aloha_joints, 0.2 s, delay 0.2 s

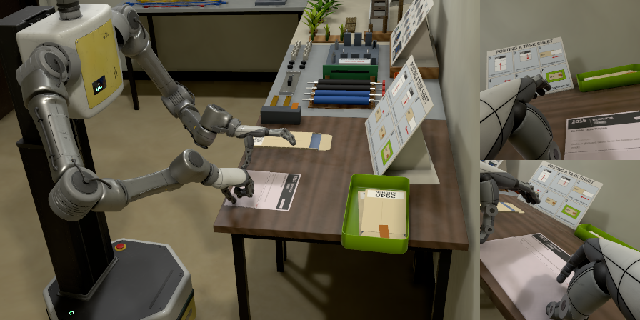R joints 38 51 -75 112 5 -35 79, 571 -88 25, 8 31 -95, 89 41 21, 20, tips 14 25 135, 16 76 136, 6 47 80, -11 43 71. L joints 13 25 -48 107 -30 -58 94, 613 98 49, 49 -32 -81, -86 -33 -39, 104, tips 6 39 115, 25 -142 112, 7 -142 113, -11 -143 108. Torso joints 711. Base. Camera 1070 -1498 1000, -29 82 -49, 95 29 -7
[0.231, 0.437, -0.830, 1.866, -0.518, -1.006, 1.636, 1.00, 0.006, 0.039, 0.115, 0.025, -0.142, 0.112, 0.007, -0.142, 0.113, -0.011, -0.143, 0.108, 0.660, 0.895, -1.313, 1.955, 0.088, -0.619, 1.375, 0.19, 0.014, 0.025, 0.135, 0.016, 0.076, 0.136, 0.006, 0.047, 0.080, -0.011, 0.043, 0.071, 0.711, 0.000, 0.000, 0.000]

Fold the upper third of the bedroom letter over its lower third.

[0.398, 0.257, -0.843, 1.653, -0.493, -1.188, 1.592, 1.00, 0.006, 0.040, 0.114, 0.025, -0.142, 0.112, 0.006, -0.142, 0.112, -0.011, -0.142, 0.109, 0.544, 0.851, -1.262, 2.109, -0.192, -0.931, 1.482, 0.22, 0.014, 0.023, 0.135, 0.016, 0.075, 0.136, 0.006, 0.047, 0.080, -0.011, 0.043, 0.071, 0.711, 0.000, 0.000, 0.000]
